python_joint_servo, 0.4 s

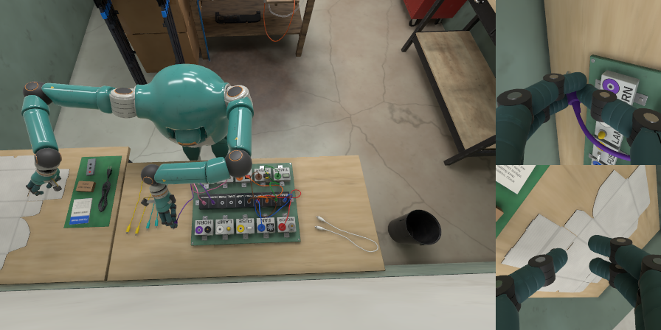R joints 138 123 -118 126 58 -93 69, 377 -583 1017, 22 -61 -76, 68 -46 57, 18, tips 0 -18 146, 12 17 147, -12 17 147. L joints 122 32 -83 99 71 -91 95, 526 -38 1000, 55 11 -83, -83 3 -55, 0, tips 0 7 143, 12 -1 144, -12 -15 147. Torso joints 435. Base. Camera 678 262 1951, -38 0 -93, 2 100 -1
right.servo_j([2.405, 2.146, -2.055, 2.195, 1.020, -1.621, 1.199])
right.gripper.move(0.018)
right.move_thumb(0.000, -0.018, 0.146)
right.move_index(0.012, 0.017, 0.147)
right.move_middle(-0.012, 0.017, 0.147)
left.servo_j([2.129, 0.553, -1.451, 1.731, 1.239, -1.580, 1.653])
left.gripper.move(0.000)
left.move_thumb(0.000, 0.007, 0.143)
left.move_index(0.012, -0.001, 0.144)
left.move_middle(-0.012, -0.015, 0.147)
torso.move(0.435)
base.move(0.000, 0.000, 0.000)

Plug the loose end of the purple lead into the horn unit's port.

right.servo_j([2.405, 2.147, -2.055, 2.195, 1.020, -1.620, 1.198])
right.gripper.move(0.019)
right.move_middle(-0.012, 0.018, 0.147)
left.servo_j([2.165, 0.502, -1.508, 1.504, 1.438, -1.744, 1.102])
left.move_thumb(0.000, -0.001, 0.140)
left.move_index(0.012, 0.003, 0.143)
left.move_middle(-0.012, -0.004, 0.143)
